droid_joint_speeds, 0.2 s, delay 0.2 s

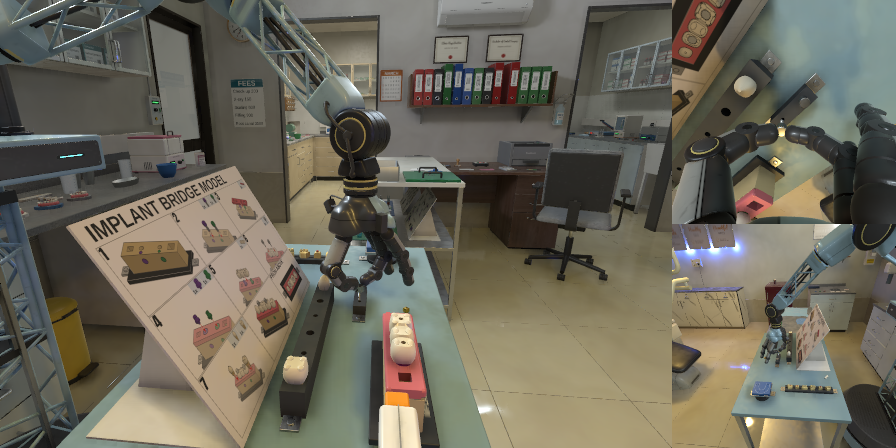R joints -27 61 -27 85 36 43 -62, 813 128 916, 1 0 -100, 67 74 0, 7, tips 0 -19 158, 30 100 174, 0 11 160, -30 98 175. Torso joints 650. Camera 917 -481 1224, -23 93 -29, 97 23 -1

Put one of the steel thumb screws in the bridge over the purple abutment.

[0.13, -0.31, 0.08, 0.30, 0.00, -0.40, -0.86, 1.00, 0.000, 0.000, 0.000, 0.000, 0.000, 0.000, 0.000, 0.000, 0.000, 0.000, 0.000, 0.000, 0.001]
